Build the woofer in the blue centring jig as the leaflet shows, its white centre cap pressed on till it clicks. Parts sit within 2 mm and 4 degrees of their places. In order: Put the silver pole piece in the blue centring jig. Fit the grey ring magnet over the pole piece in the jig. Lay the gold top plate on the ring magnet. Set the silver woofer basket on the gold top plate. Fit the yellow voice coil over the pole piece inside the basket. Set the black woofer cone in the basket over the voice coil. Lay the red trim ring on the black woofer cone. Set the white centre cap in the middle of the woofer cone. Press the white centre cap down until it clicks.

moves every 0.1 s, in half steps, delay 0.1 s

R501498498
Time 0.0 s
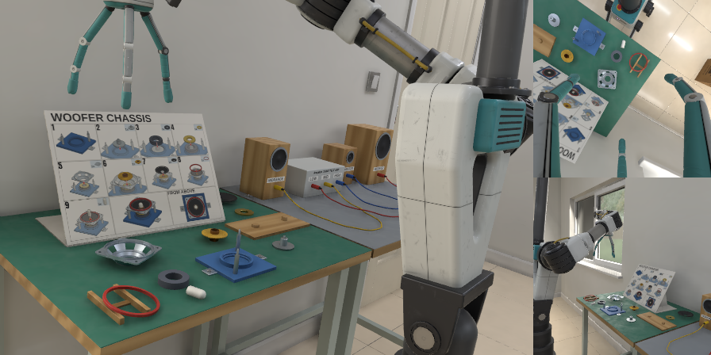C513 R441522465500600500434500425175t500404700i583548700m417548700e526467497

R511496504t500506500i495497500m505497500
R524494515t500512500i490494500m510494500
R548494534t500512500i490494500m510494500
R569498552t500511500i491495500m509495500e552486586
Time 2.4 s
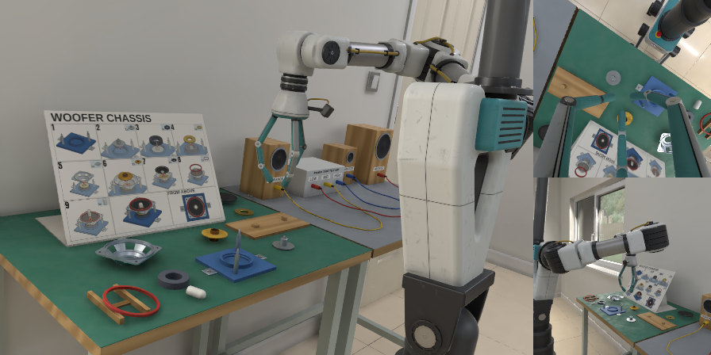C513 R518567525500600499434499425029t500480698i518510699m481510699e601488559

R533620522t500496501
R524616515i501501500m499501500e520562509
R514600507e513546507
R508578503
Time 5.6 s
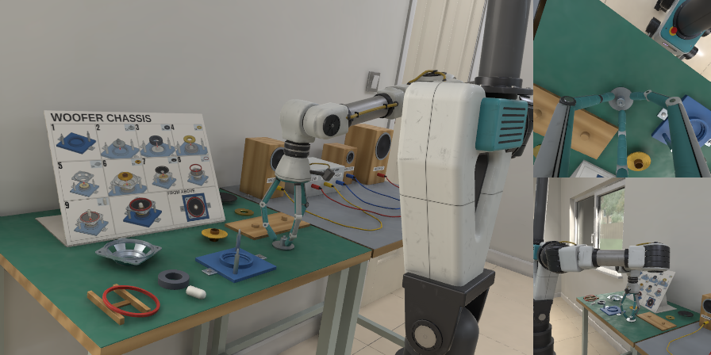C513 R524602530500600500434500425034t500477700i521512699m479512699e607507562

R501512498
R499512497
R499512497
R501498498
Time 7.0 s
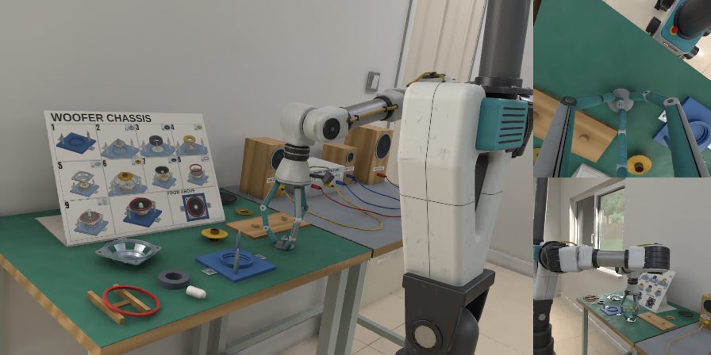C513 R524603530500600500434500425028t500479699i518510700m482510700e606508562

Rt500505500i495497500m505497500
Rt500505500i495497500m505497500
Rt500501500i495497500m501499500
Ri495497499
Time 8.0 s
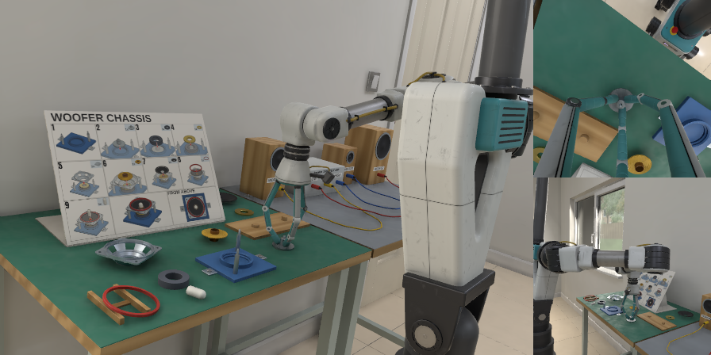C513 R524603530500600500434500425013t500486699i509505700m488507700e607508562

Rt500511496m515490494
hold
Rt500512496i486492494
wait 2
R499482497
R498464495502498501500
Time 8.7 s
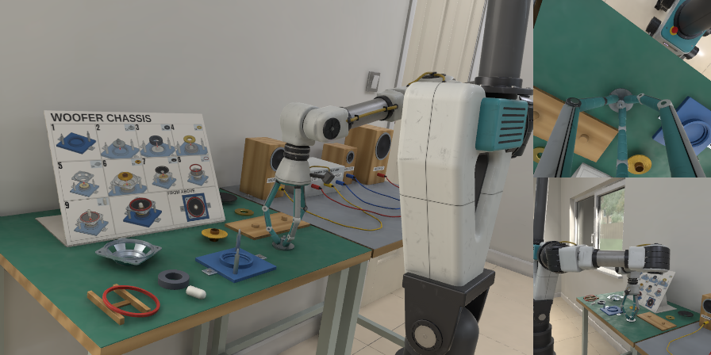C513 R524603530500600500434500425012t500486699i509505699m488507700e607508562

R489442483502494501500
R480428467501490498500m515489493
R460428444501486498500m516488493
R442436423501482498500t500513496i484490493m518487492e419458491
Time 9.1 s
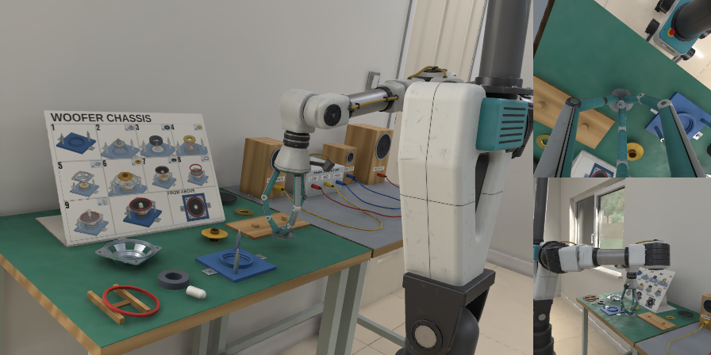C513 R522594527500600500437500422012t500486699i508505699m488507700e605505562

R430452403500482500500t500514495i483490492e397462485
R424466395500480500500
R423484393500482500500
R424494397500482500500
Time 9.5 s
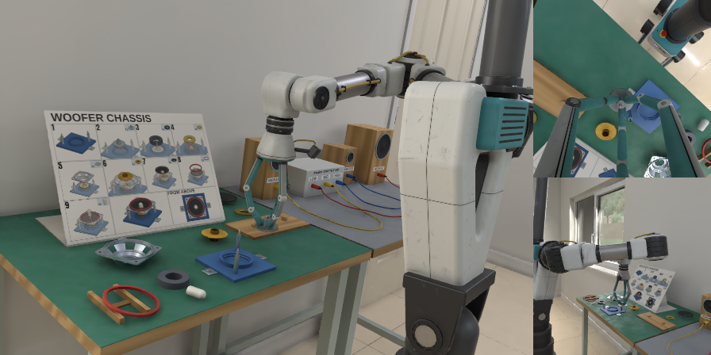C513 R510587512500600501446501416012t500486699i508505699m488507700e589498560

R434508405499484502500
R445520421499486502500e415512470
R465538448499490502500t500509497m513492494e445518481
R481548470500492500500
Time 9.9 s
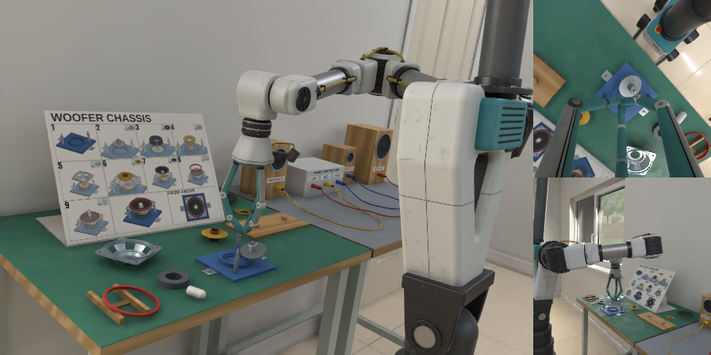C513 R499588497500600501454501411000t500492697i502500696m494502698e570498554

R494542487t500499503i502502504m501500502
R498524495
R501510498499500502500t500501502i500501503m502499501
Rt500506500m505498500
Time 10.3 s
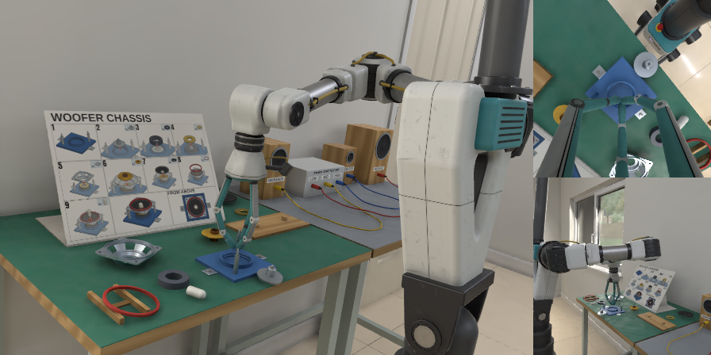C513 R497595495500600501456501410002t500490700i504502700m493503700e564501553

Rt500507499m504498499
Rt500504498i495498498m505497498
R502492494502500501500t500500499i497499498m502499498
R507482492504500501500t500492499i506503499m494503499
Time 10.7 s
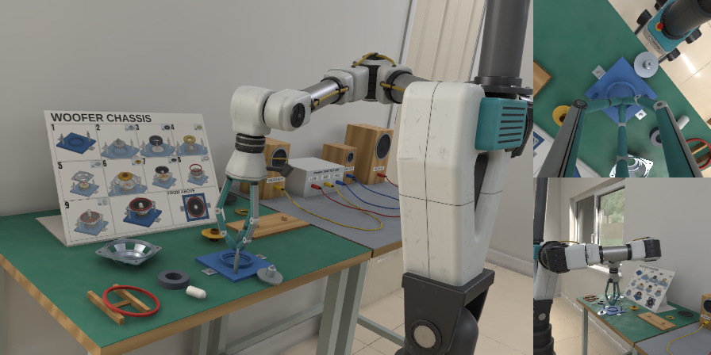C513 R497595495500600501456500410000t500493700i504502700m494503700e565502553

R513478488505500504500t500485500i514508499m487508499
R519480483t500485500i515509500m486508500
R518488485503500503500
hold
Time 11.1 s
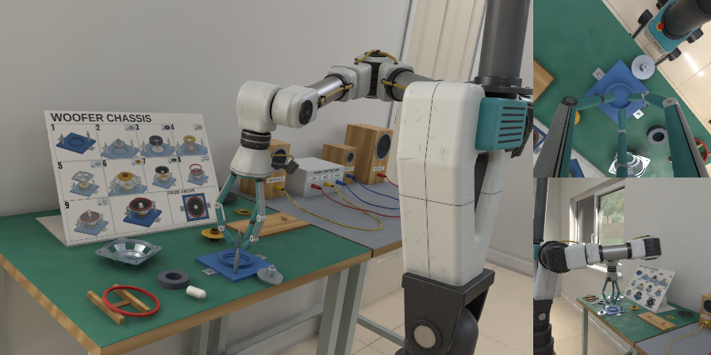C513 R499592494498600503456501410030t500478700i518510699m481511700e566500553

hold
hold
hold
B500498500
B500488500
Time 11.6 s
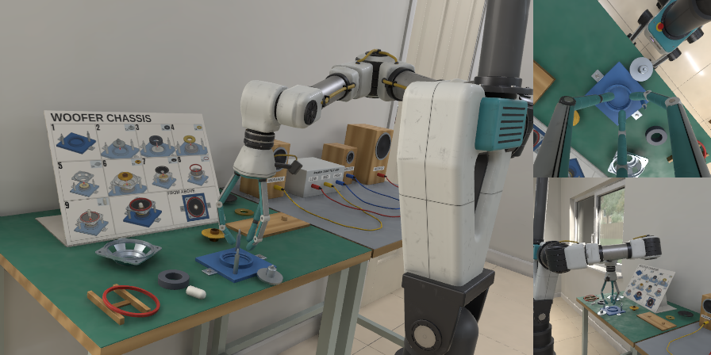C513 R500592493497600503456502410034t500476700i520512700m479512700e566500553

B500472500
B500456500
B500449500
B500451500
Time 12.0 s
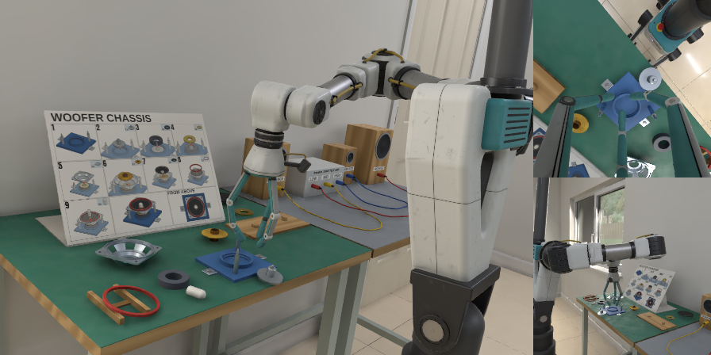C513 R510592504498600504456502410034t500476700i520512700m479512700e578500566

B500462500
B500480500
hold
hold
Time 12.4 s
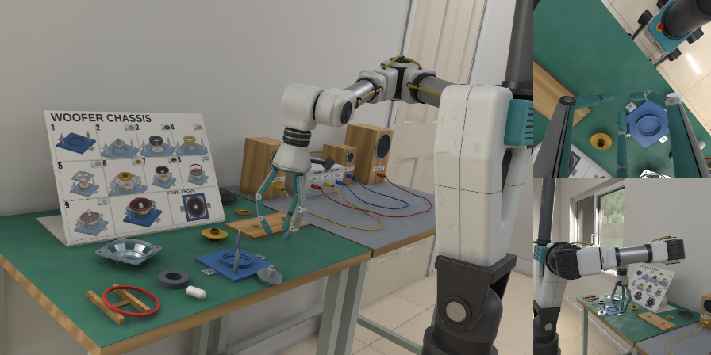C513 R519592515497600502456501410034t500476700i520512700m479512700e583500573

hold
hold
hold
hold
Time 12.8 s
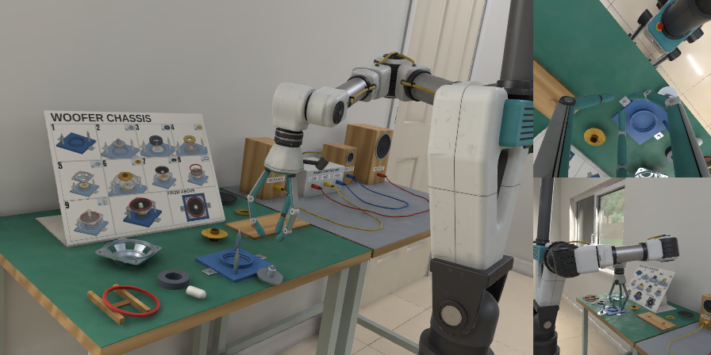C513 R516592511498600504456502410034t500476700i520512700m479512700e581499571

hold
hold
hold
hold
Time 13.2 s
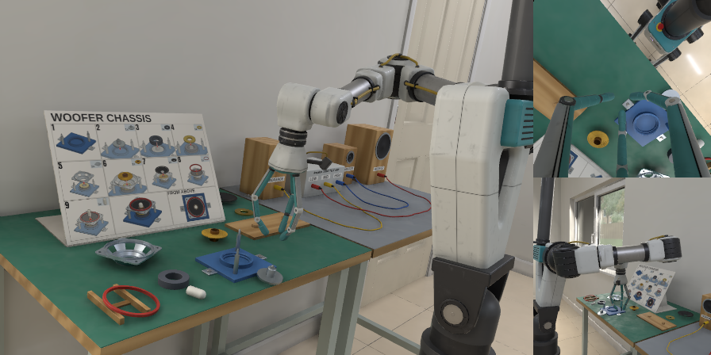C513 R518592513497600503456502410034t500476700i520512700m479512700e583500573

R500492481502500501500 B500500500
R501488462503500503500
R500486434506500506500
R499490411507500509500
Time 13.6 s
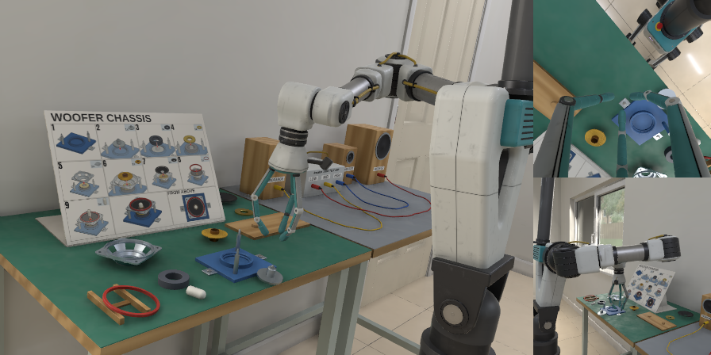C513 R518591510497600504456502410034t500476700i520512700m479512700e582499572

R498494389511500510500
R499500381511500510500
R500508386509498510500
R500516403507498509500
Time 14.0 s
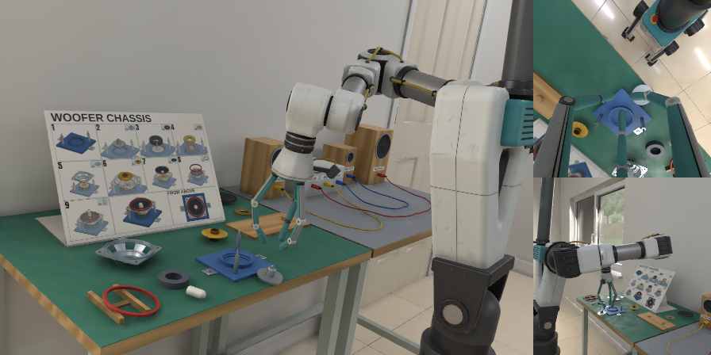C513 R517590492491599510455505411034t500476700i520512700m479512700e569498564

R502524433506500506500e444512455
R501526460e467512474
R502520484
R500510494
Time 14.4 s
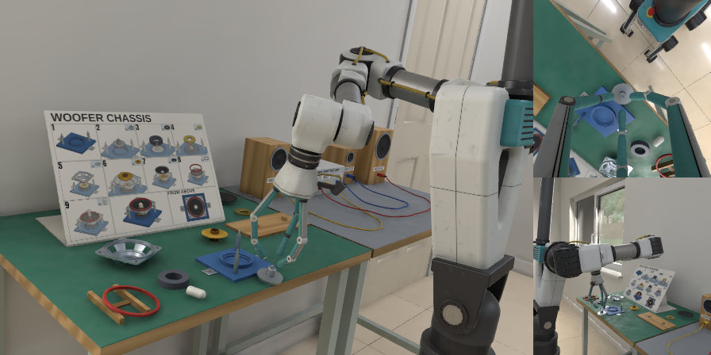C513 R517594482488598514455507411034t500476700i520512700m479512700e557499555

hold
hold
R501510498501500503500
R503520499502498505500
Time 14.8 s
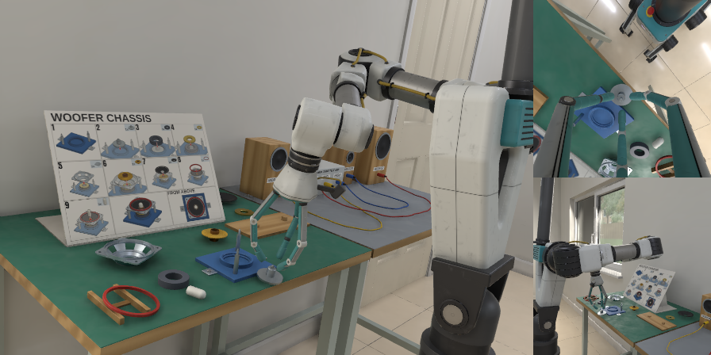C513 R517595482487598514455507411034t500476700i520512700m479512700e556500555

R502530501
R499530502
R497524501
R496516499
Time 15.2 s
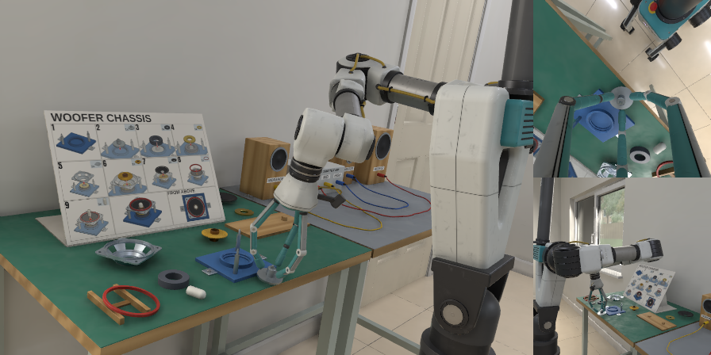C513 R517601482485598514456506410034t500476700i520512700m479512700e556504555

hold
hold
hold
R501498498t500503500i498498500m503498500
Rt500505500i496497500m505497500
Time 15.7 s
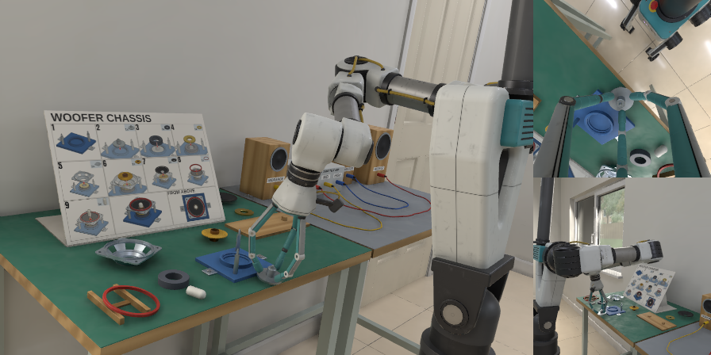C513 R516602482485598514456506410034t500476700i520512700m479512700e555505555

Rt500505500i496497500m505497500
Rt500505500i495498500m505497500
Rt500505500i495498500m505497500
Rt500505500i496498500m505497500
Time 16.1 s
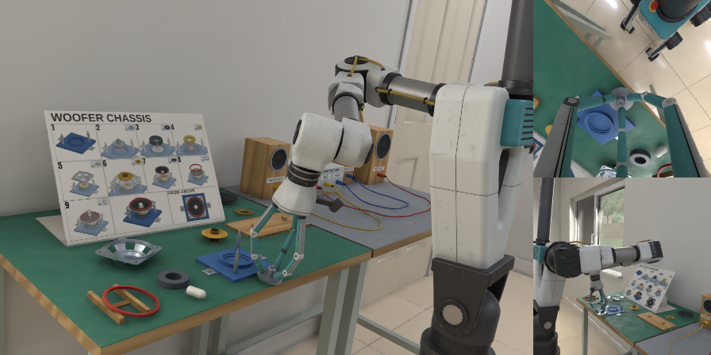C513 R516602482485598514456506410021t500483700i515508699m486508700e555505555

Rt500501500i496497500m505497500
Rt500499500i496497500m501500500
Ri496497500m500500499
Rt500507498i495498498m507495497
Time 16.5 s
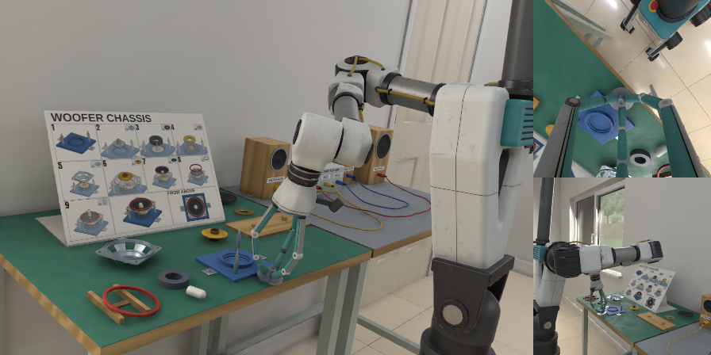C513 R516602482485598514456506410016t500483700i511506700m488507700e555505555

Rt500512497i489494495m514492495
Rt500512496i488494494m515491494
hold
Rt500510497
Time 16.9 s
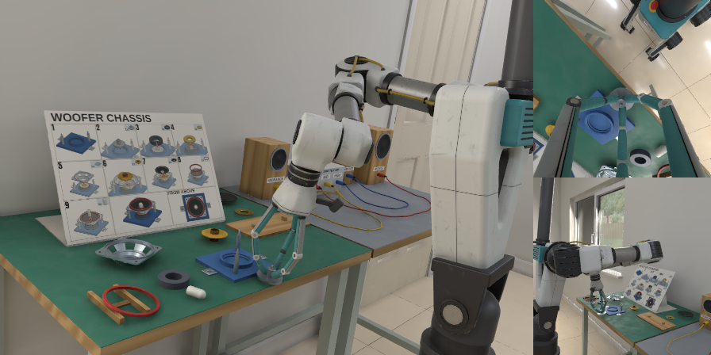C513 R516602482485598514456506410013t500486699i510505699m489507700e555505555

Rt500509497i488493495
hold
hold
R501484498
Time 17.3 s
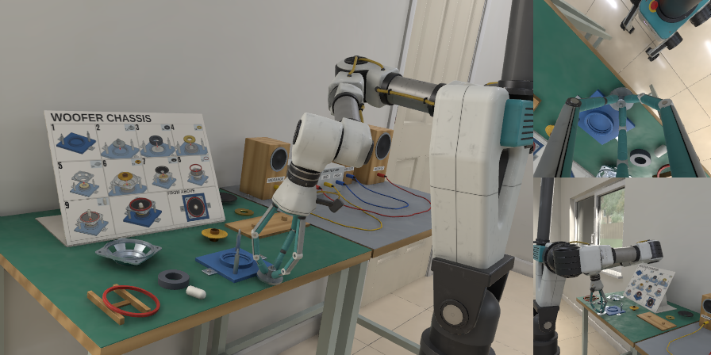C513 R516602482485598514456506410013t500486699i510505699m489507700e555505555

R498468499
R490450505497502497500
R476444515493502491500
R448448533488500487500
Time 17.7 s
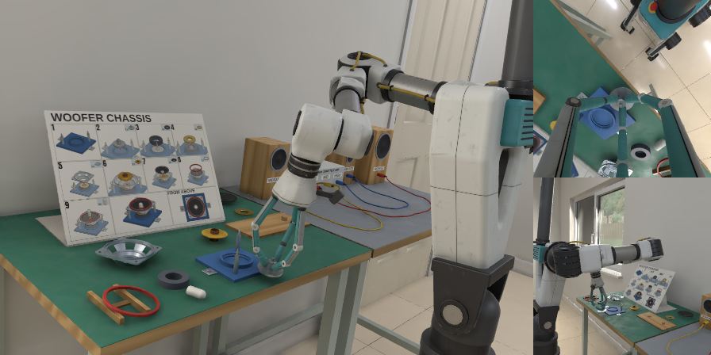C513 R515597483486598514456506411013t500486699i510505699m489507700e556502555

R425456550484500484500t500512496i485493494m516489493
R412470558483500483500t500513495i484492493m518488492
R414486557484500484500t500514495i483491493m519488492
R434510543488500487500e497520501
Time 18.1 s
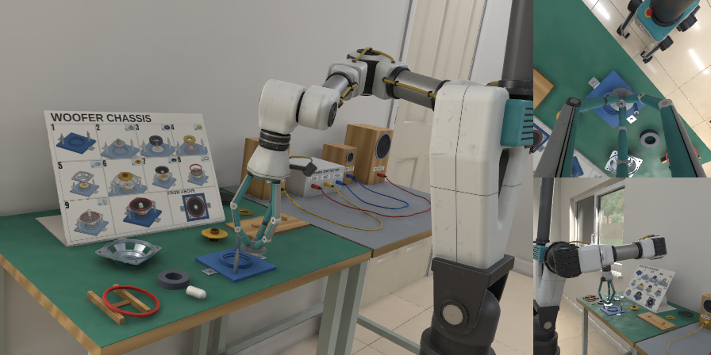C513 R502590492497600503456501410012t500486699i510505699m490508700e561500559

R458528528t500513496i483491493e496524501
R482536510497500497500e494522498
R493534502
hold
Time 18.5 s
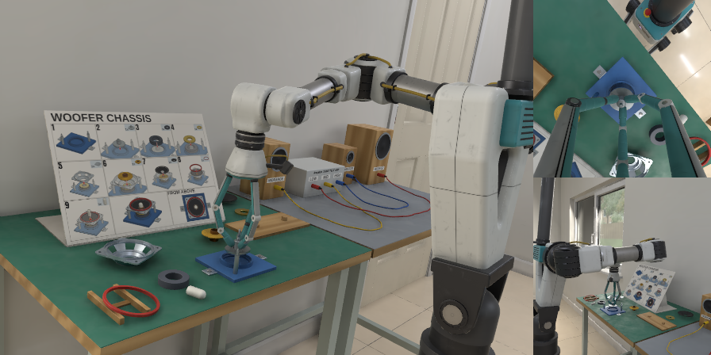C513 R497595495501600500456500410012t500486699i510505699m490508700e560504559

R499508497
hold
R501500498
hold
hold
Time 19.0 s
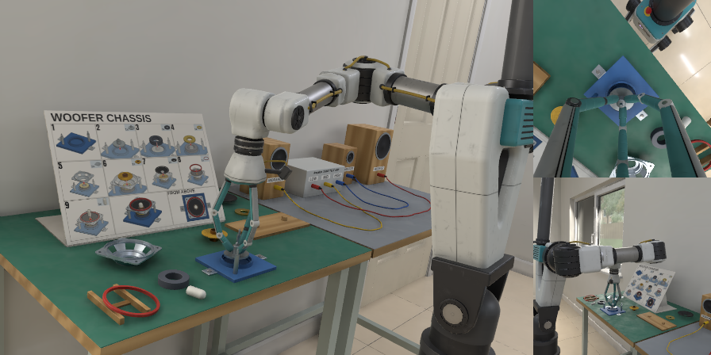C513 R497597495500600500456500410012t500486699i510505699m490508700e560504559

hold
hold
R503500497501500503500
R505504498503500503500
R505508498503500503500i483492493
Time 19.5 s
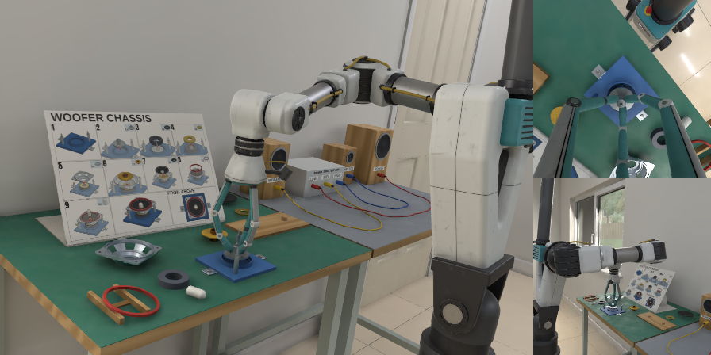C513 R497597495499600500456500410012t500486699i510505699m490508700e560504559

R503510497503500503500
R501510498
R501510498
R501508498
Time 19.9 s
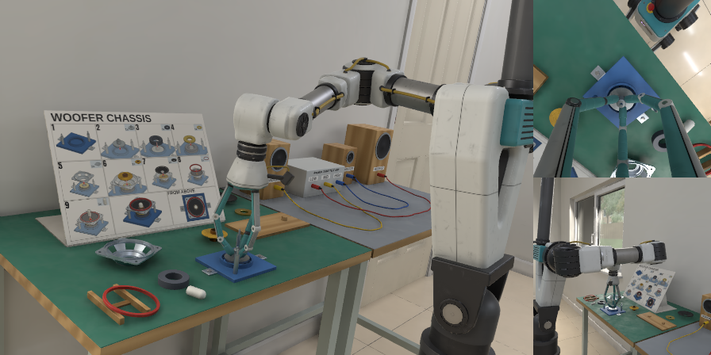C513 R498599496498600502456501410012t500486699i510506699m490508700e560505559

R501508498
hold
hold
R499500497
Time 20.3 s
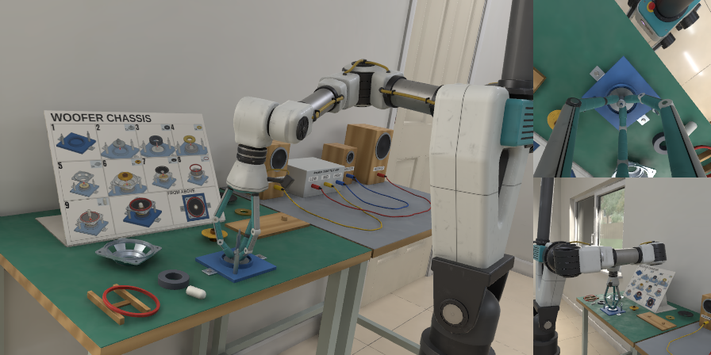C513 R498601496498600502456500410012t500487699i510506699m490508700e560506559

R501498498
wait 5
Rt500506498i491496497m510493496
Rt500499500i500500501m500500501
Ri501500500m499500500
Rt500499500i501501500m499501500
R499500497t500498500i501501499m499501499
Rt500497500i502501500m498501500
Rt500494500i507504500m494502500
Rt500496500
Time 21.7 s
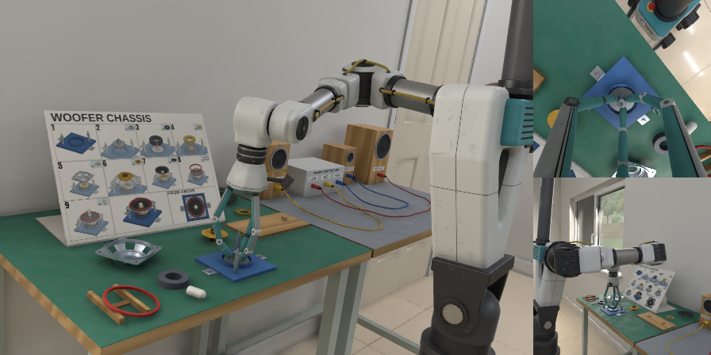C513 R497601496498600502456500410019t500483699i512507699m487510700e560506559

R501498496
hold
R501490496
R501478498
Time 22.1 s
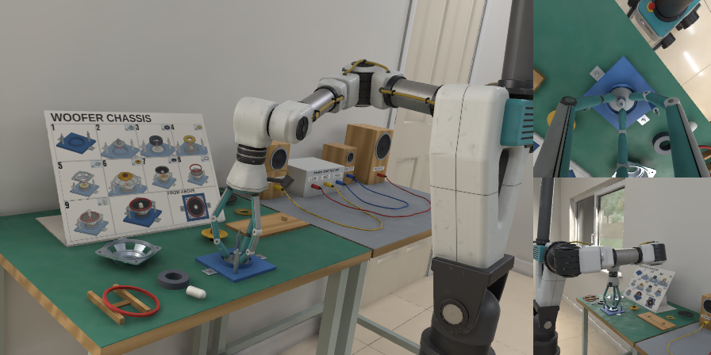C513 R498601496498600502456500410030t500479699i519511700m482511700e560506559

R499460497
R497444497
R486442485500504500500
R470454466501508498500
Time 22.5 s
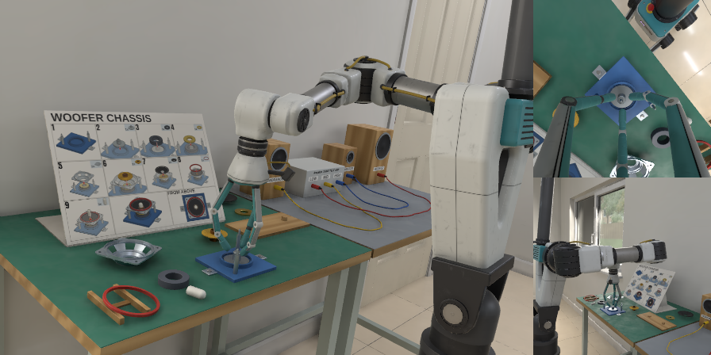C513 R497595496498600502456500410030t500479699i519511700m482511700e561504559

R446470441499514497500t500494500i505503500m495502499
R426484421499518497500t500488500i510505500m490505499e426498426
R412494406498522499500t500484500i513508500m486507500e420504413
R405502401498524499500t500483500i515508500m485509500e417510399
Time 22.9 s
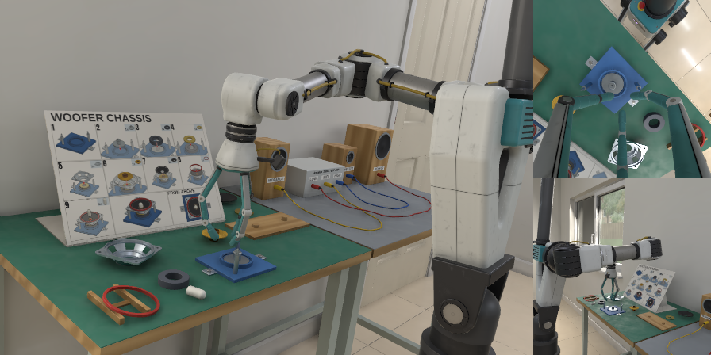C513 R490589488499600501450500413041t500473699i523513700m477513699e553501552

R408512404498524499500i510506500m489506500
R418520414498522499500
R438528434500518500500
R461534459
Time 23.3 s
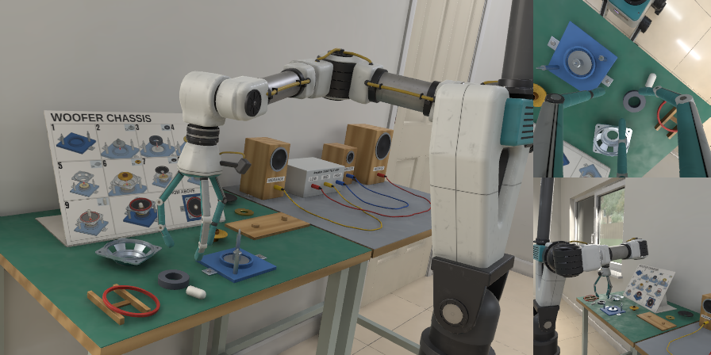C513 R474591472500600500439501421074t500456699i537521700m463522699e540504535

R482530479499506502500
R494518492
hold
hold
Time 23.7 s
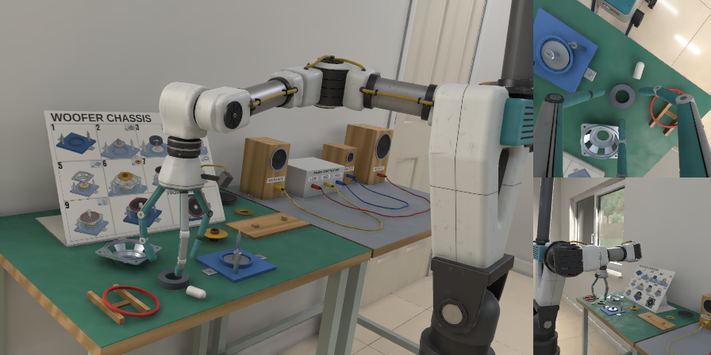C513 R469596467501600500435500424075t500456699i538522700m462522699e536508528

hold
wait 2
R502500501
hold
hold
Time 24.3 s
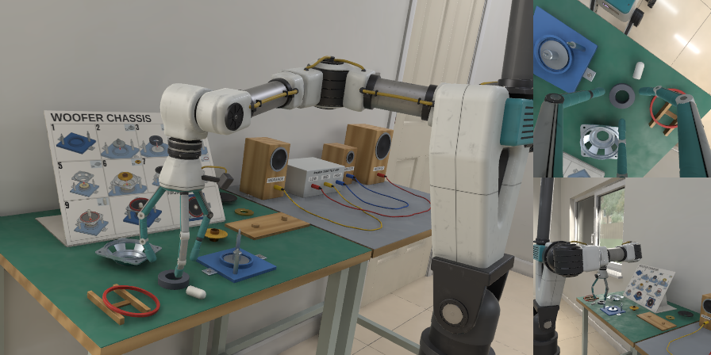C513 R469596467500600500435500424075t500456699i538522700m462522699e536508529

hold
R501510496
R501522496
R501534496
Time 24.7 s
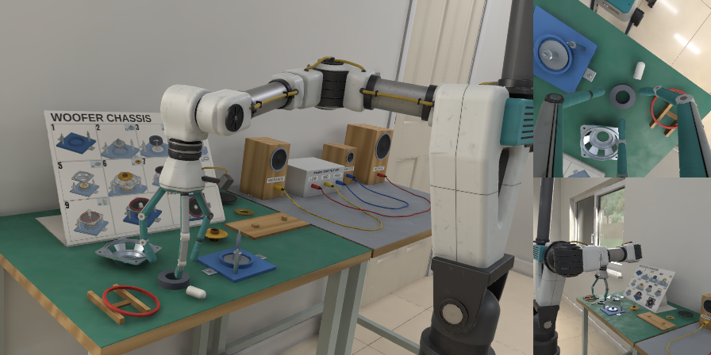C513 R470597467500600500435500424075t500456699i538522700m462522699e536508529

R501534498
R503528499
R503518499
Re497498497
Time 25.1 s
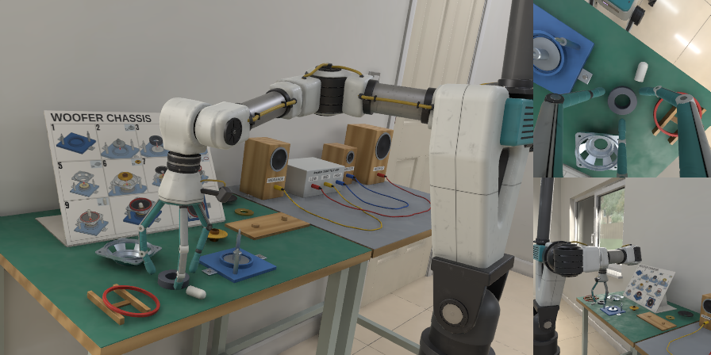C513 R470603467500600500435500424075t500456699i538522700m462522699e536512528

hold
hold
Rt500502500i497499500m502499500
Rt500505500i496497500m504498500
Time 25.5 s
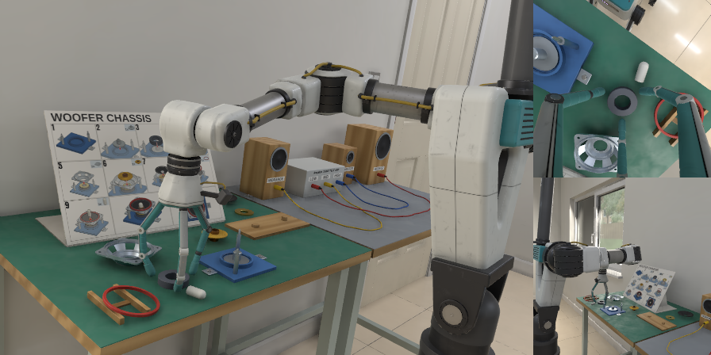C513 R470604467500600500435500424075t500456699i538522700m462522699e536511528

Ri496497500
Rt500505500i496497500m504498500
Rt500505500i495498500m504498500
Ri495498500m504498500
